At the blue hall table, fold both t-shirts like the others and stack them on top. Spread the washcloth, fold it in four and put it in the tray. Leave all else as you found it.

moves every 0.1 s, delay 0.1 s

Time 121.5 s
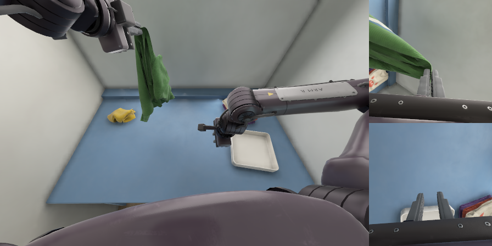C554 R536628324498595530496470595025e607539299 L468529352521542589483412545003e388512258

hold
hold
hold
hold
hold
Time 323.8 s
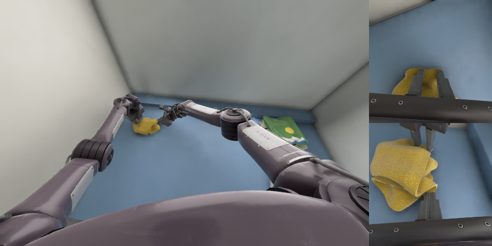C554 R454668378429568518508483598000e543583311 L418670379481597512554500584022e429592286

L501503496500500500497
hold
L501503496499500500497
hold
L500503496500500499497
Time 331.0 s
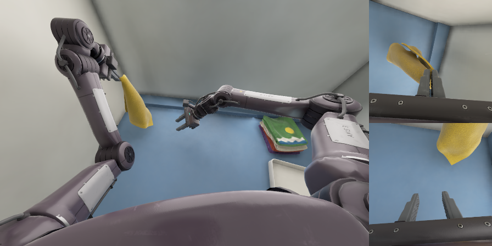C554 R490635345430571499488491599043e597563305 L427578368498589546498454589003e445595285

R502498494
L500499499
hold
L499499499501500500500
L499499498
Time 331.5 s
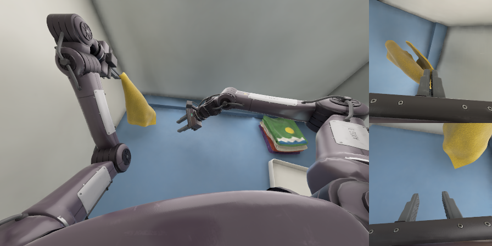C554 R491634343428569497488491599043e601563303 L428575367497588548496452588003e442596284

hold
hold
R499499499
R498500500
hold
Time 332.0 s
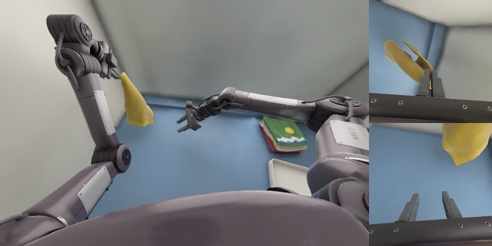C554 R491634343428569497488491599043e601563303 L428575367497588548496452587003e442597284

hold
hold
hold
hold
B498498497
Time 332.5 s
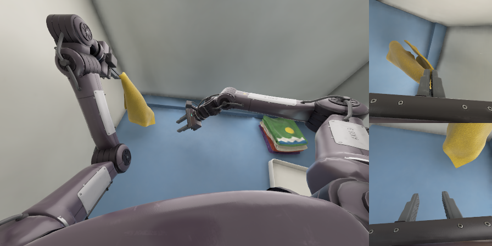C554 R490634343428569497487491599043e600563303 L428575367497587548496452587003e442597284

B491492487
B479482471
B468473455
B461468445
B458466442
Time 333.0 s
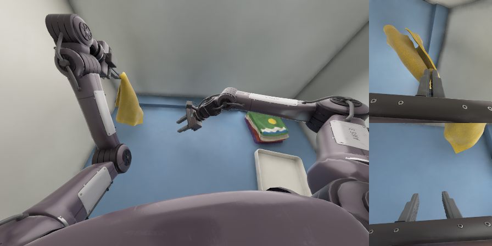C554 R492634342428569497487491599043e599563305 L429576366498588548496452587003e441597283

B460467445
B467473454
B478482468
B489492484
hold
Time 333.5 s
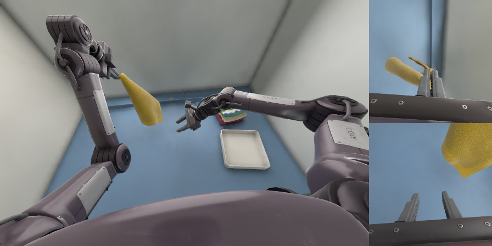C553 R489634344427569497487491599043e596564306 L426575368496587549496451587003e438597286

hold
hold
hold
hold
hold
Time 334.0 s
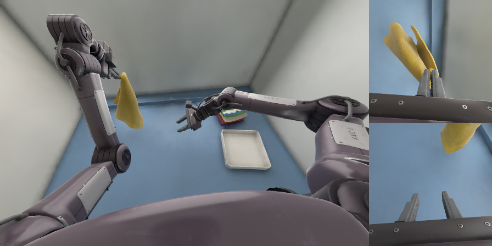C554 R491634343428569497488491599043e601563303 L428575367497587548496452587003e442597284

hold
hold
hold
hold
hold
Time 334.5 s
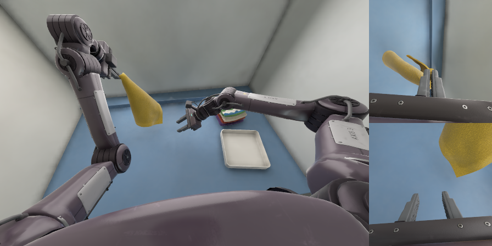C554 R491634343428569497487491599043e601563303 L428575367497588548496452587003e442597284

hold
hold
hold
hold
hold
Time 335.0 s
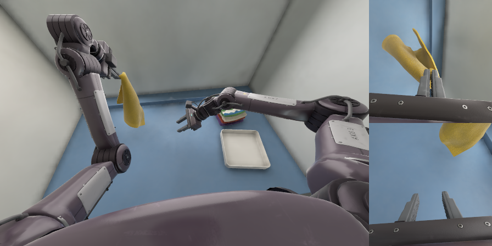C554 R490634343428569497488491599043e600563303 L428575367497587548496452587003e442597284

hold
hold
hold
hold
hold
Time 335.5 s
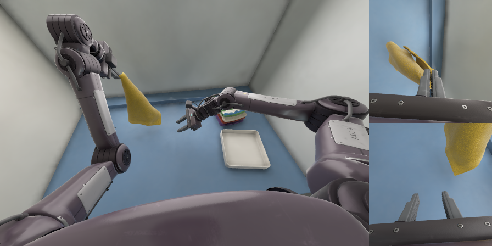C554 R490634343428569497488491599043e600563303 L428575367497587548496452587003e442597284

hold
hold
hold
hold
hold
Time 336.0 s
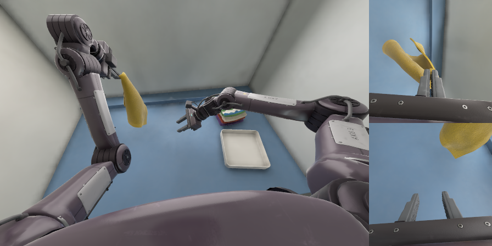C554 R490634343428569497488491599043e600563303 L428575367497587548496452587003e442597284

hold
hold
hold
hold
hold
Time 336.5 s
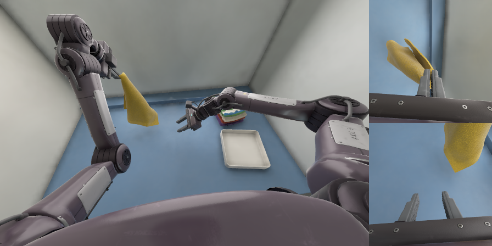C554 R490634343428569497488491599043e600563303 L428575367497587548496452587003e442597284

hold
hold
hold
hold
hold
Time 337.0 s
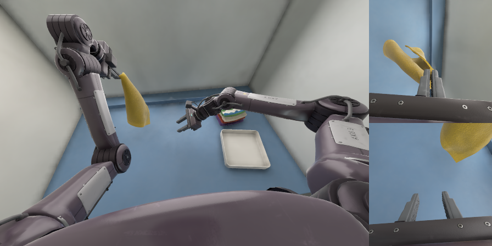C554 R490634343428569497488491599043e600563303 L428575367497587548496452587003e442597284

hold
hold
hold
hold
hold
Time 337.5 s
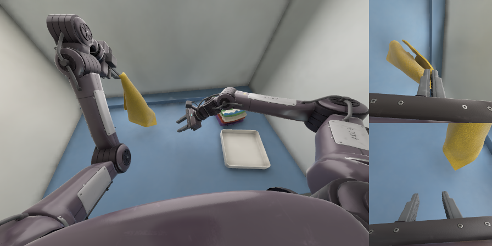C554 R490634343428569497488491599043e600563303 L428575367497587548496452587003e442597284

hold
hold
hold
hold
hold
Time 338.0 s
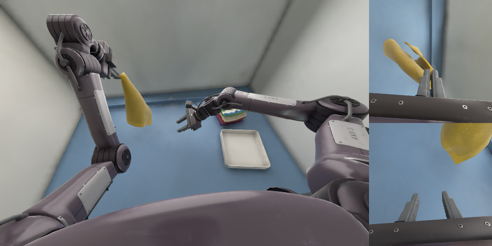C554 R490634343428569497488491599043e600563303 L428575367497587548496452587003e442597284

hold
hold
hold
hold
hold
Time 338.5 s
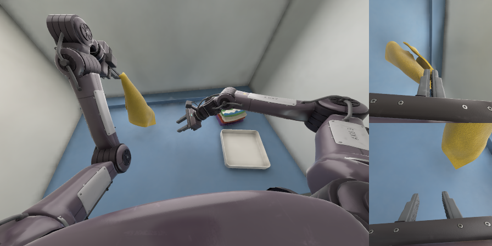C554 R490634343428569497488491599043e600563303 L428575367497587548496452587003e442597284

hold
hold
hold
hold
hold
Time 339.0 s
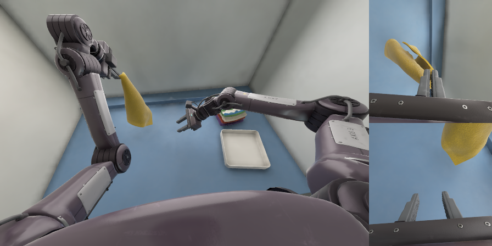C554 R490634343428569497488491599043e600563303 L428575367497587548496452587003e442597284

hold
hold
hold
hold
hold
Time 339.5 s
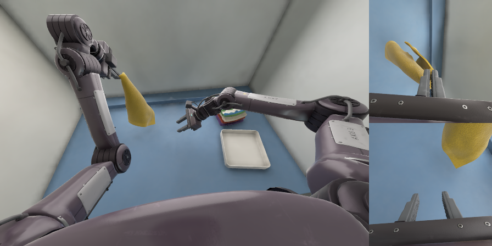C554 R490634343428569497488491599043e600563303 L428575367497587548496452587003e442597284

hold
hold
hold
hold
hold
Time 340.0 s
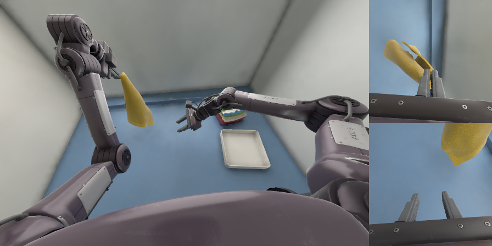C554 R490634343428569497488491599043e600563303 L428575367497587548496452587003e442597284

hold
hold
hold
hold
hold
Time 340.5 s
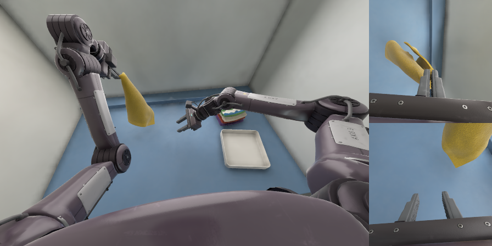C554 R490634343428569497488491599043e600563303 L428575367497587548496452587003e442597284

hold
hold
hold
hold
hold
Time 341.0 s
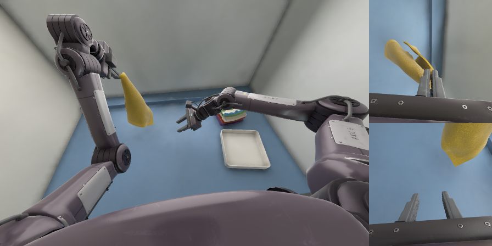C554 R490634343428569497488491599043e600563303 L428575367497587548496452587003e442597284

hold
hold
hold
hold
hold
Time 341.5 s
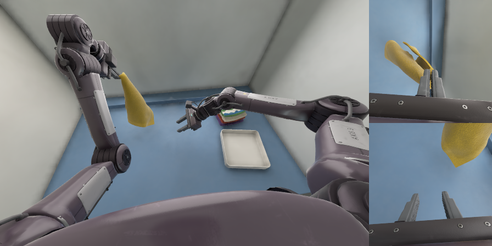C554 R490634343428569497488491599043e600563303 L428575367497587548496452587003e442597284

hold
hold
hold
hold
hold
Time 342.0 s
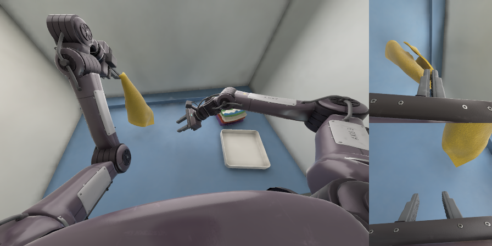C554 R490634343428569497488491599043e600563303 L428575367497587548496452587003e442597284

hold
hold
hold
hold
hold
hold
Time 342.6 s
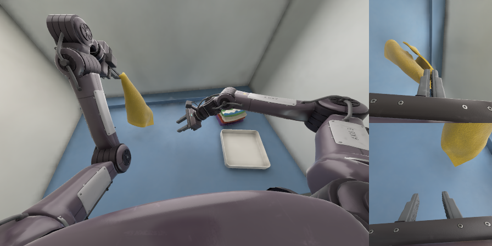C554 R490634343428569497488491599043e600563303 L428575367497587548496452587003e442597284

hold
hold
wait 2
L494500496501503503500
L488500494501507505500
L485500494501508506500
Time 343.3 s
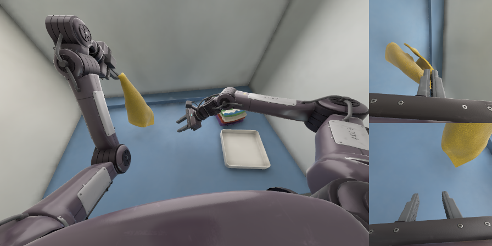C554 R490634343428569497488491599043e600563303 L426576366496587549500451587003e442597284

L485500494501508506500
L484500493502508507500
L484500492502507507500
L485501492501507506500
L485500492501508506500
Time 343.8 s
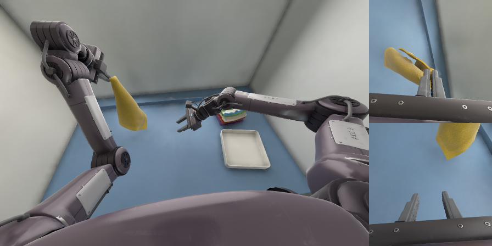C554 R490634343428569497488491599043e600563303 L418576363493585552519450585003e441599282

L484500493501508507500
L484500492501507507500
L484501491501507506500
L484501491502508506500
L483500492501508506500
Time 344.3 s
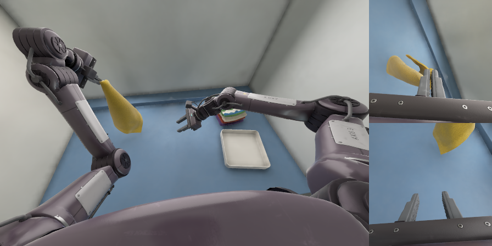C554 R491634343428569497488491599043e601563303 L409577360491583554537452580003e441601281

L483500491500508506500
L483500491500508506500
L483501490500508506500
L482500490499508506500
L482500489499508506500
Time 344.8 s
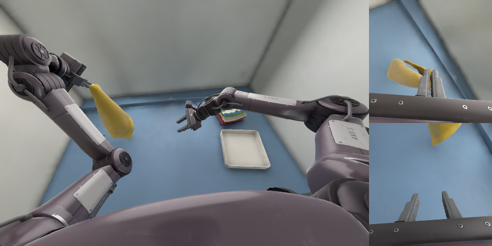C554 R491634343428569497488491599043e601563303 L400577355490582556554457572003e442601281

L482501489500508506500
L482502488500509506500
L482501488499508505500
L482500488499508505500
L481500488499508506500
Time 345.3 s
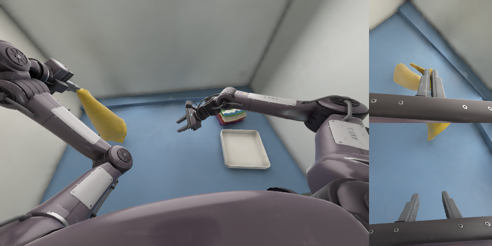C554 R491634343428569497488491599043e601563303 L390578350490582557569465563003e442599282

L482501488500508506500
L489500492
L497499496500501501500
L500499498
hold
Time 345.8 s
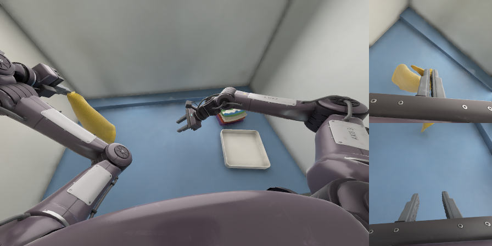C554 R491634343428569497488491599043e601563303 L384579346490582557576470557003e442598283

hold
hold
hold
hold
L500499499
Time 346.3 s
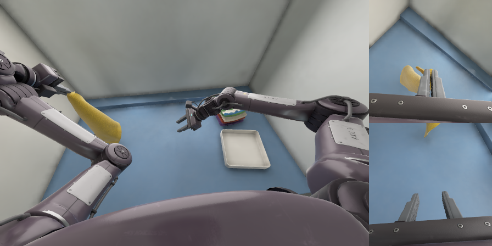C554 R491634343428569497488491599043e601563303 L384579346490582557576470557003e442598283

L500499500
hold
hold
hold
hold
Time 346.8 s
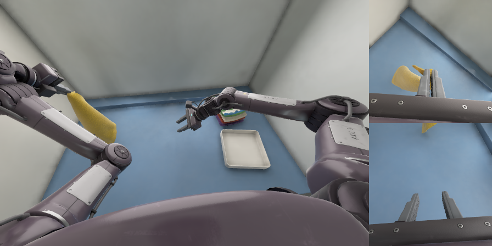C554 R491634343428569497488491599043e601563303 L384579346490582557576470557003e442598283

hold
hold
hold
hold
hold
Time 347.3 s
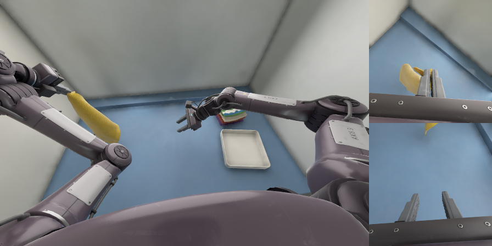C554 R491634343428569497488491599043e601563303 L384579346490582557576470557003e442598283

hold
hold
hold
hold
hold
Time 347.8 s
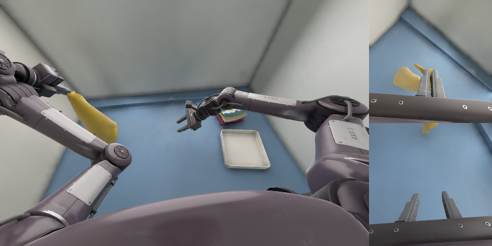C554 R491634343428569497488491599043e601563303 L384579346490582557576470557003e442598283

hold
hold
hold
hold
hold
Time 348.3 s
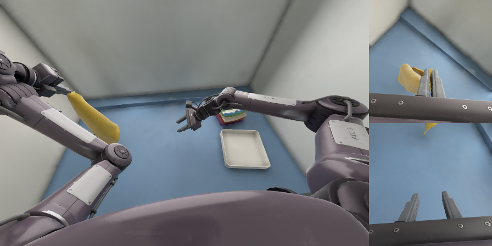C554 R491634343428569497488491599043e601563303 L384579346490582557576470557003e442598283

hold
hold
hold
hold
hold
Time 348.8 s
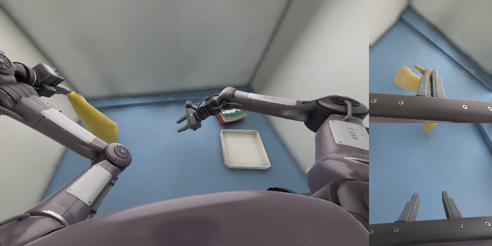C554 R491634343428569497488491599043e601563303 L384579346490582557576470557003e442598283

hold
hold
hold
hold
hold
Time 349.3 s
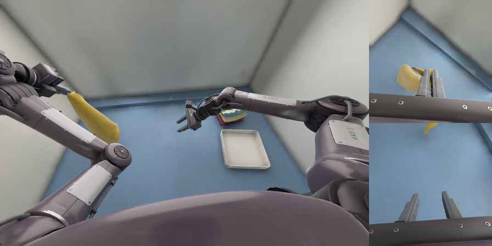C554 R491634343428569497488491599043e601563303 L384579346490582557576470557003e442598283

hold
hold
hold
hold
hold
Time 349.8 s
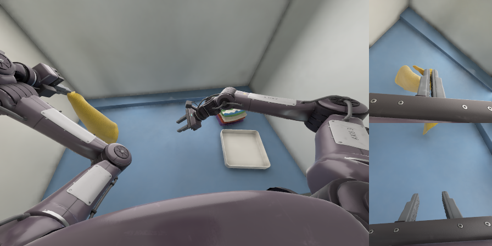C554 R491634343428569497488491599043e601563303 L384579346490582557576470557003e442598283

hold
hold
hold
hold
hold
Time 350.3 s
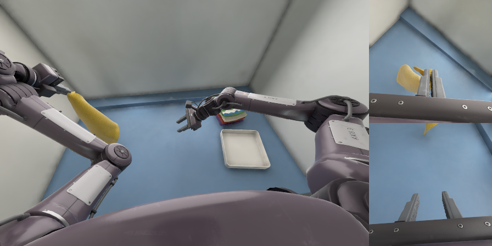C554 R491634343428569497488491599043e601563303 L384579346490582557576470557003e442598283

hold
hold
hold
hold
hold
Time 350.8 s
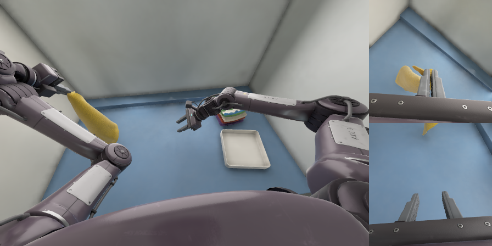C554 R491634343428569497488491599043e601563303 L384579346490582557576470557003e442598283

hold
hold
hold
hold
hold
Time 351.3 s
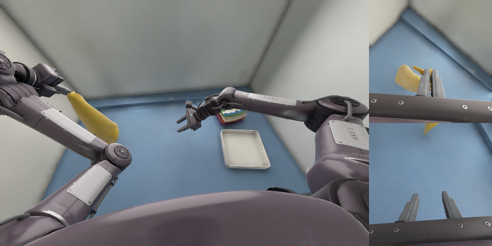C554 R491634343428569497488491599043e601563303 L384579346490582557576470557003e442598283

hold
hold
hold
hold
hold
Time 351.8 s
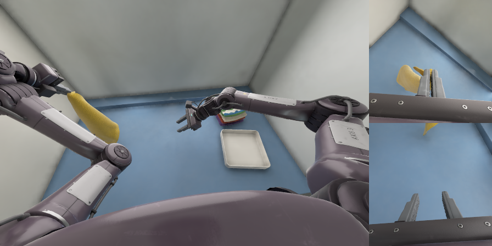C554 R491634343428569497488491599043e601563303 L384579346490582557576470557003e442598283

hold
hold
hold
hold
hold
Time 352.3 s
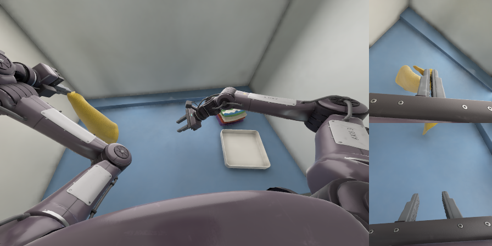C554 R491634343428569497488491599043e601563303 L384579346490582557576470557003e442598283

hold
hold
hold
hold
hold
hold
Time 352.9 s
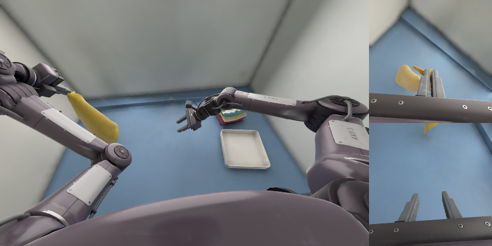C554 R491634343428569497488491599043e601563303 L384579346490582557576470557003e442598283

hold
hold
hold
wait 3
L503499499502496496500
L507499499505490492500
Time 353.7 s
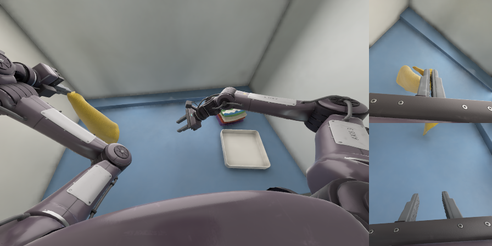C554 R491634343428569497488491599043e601563303 L384579346490582557576470557003e442598283

L509499499506488491500
L510499500505488491500
L510499500505488490500
L509499500505488490500
L508499499505488490500
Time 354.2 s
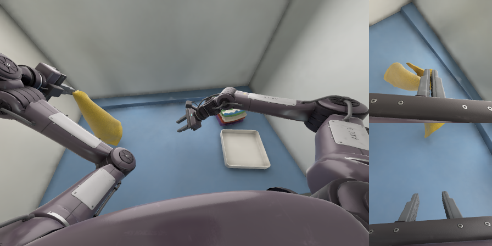C554 R490634343428569497487491599043e601563303 L389579347490578562557453568003e445601281

L508499500505488490500
L509499500505488491500
L509499499506488491500
L508499499506488490500
L508500500505488489500
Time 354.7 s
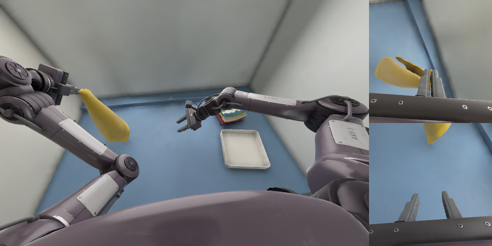C554 R491634343428569497488491599043e601563303 L393578347489573568531438572003e448605276

L509500500505489489500
L508499499505490489500
L509499499506490489500
L509499500506490489500
L509499500505489489500
